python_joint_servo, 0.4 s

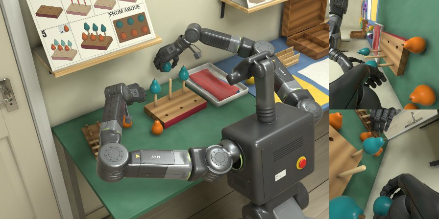R joints 123 14 -91 56 108 -60 -46, 713 -5 149, 38 -10 -92, 18 98 -3, 40, tips 15 15 124, 21 68 125, 4 72 125, -13 66 122, -28 90 109. L joints -48 113 76 102 121 -47 -84, 599 250 130, 68 -5 -73, 11 99 3, 59, tips 15 -10 124, 21 -84 125, 4 -84 125, -13 -84 121, -27 -87 109. Torso joints 110. Base. Camera -518 825 1083, 65 -43 -62, -55 -83 0
right.servo_j([2.149, 0.237, -1.597, 0.977, 1.887, -1.049, -0.796])
right.gripper.move(0.040)
right.move_thumb(0.015, 0.015, 0.124)
right.move_index(0.021, 0.068, 0.125)
right.move_middle(0.004, 0.072, 0.125)
right.move_ring(-0.013, 0.066, 0.122)
right.move_little(-0.028, 0.090, 0.109)
left.servo_j([-0.844, 1.979, 1.332, 1.779, 2.117, -0.821, -1.461])
left.gripper.move(0.059)
left.move_thumb(0.015, -0.010, 0.124)
left.move_index(0.021, -0.084, 0.125)
left.move_middle(0.004, -0.084, 0.125)
left.move_ring(-0.013, -0.084, 0.121)
left.move_little(-0.027, -0.087, 0.109)
torso.move(0.110)
base.move(0.000, 0.000, 0.000)

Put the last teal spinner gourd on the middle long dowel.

right.servo_j([2.272, 0.204, -1.721, 1.061, 1.793, -1.011, -0.390])
right.gripper.move(0.026)
right.move_thumb(0.014, 0.023, 0.123)
right.move_index(0.021, 0.066, 0.125)
right.move_middle(0.004, 0.068, 0.124)
right.move_ring(-0.012, 0.064, 0.121)
right.move_little(-0.027, 0.090, 0.109)
left.move_thumb(0.015, -0.009, 0.124)
left.move_middle(0.004, -0.083, 0.125)
left.move_ring(-0.013, -0.083, 0.122)
